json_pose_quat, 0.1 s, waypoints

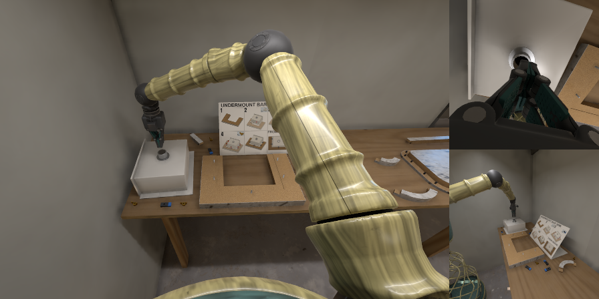R 875 31 1054, 0 0 -100, -27 -96 -1, 0. Base. Head -19 41. Camera 131 -27 1609, 71 -24 -66, -32 -95 0
{"arm": {"position": [0.875, 0.031, 1.054], "rotation": [0.002, -0.991, 0.135, -0.001], "gripper": 0.000}, "base": [0.000, 0.000, 0.000], "head": [-0.329, 0.720]}

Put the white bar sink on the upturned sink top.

{"arm": {"position": [0.877, 0.037, 1.050], "rotation": [0.003, -0.993, 0.122, -0.001], "gripper": 0.040}, "head": [-0.321, 0.729]}
